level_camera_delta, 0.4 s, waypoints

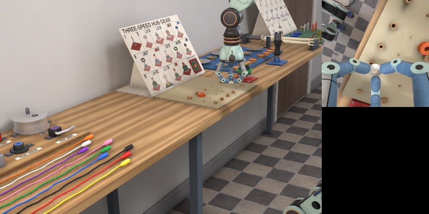R 252 494 1671, 0 100 0, -80 -1 60, 19, tips 0 -19 132, 16 9 132, -14 9 132. Base. Camera 551, -1 33 94, 100 4 0

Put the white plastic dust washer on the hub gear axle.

R537443590500500499485t500503499i495497498m504497498 B500500500
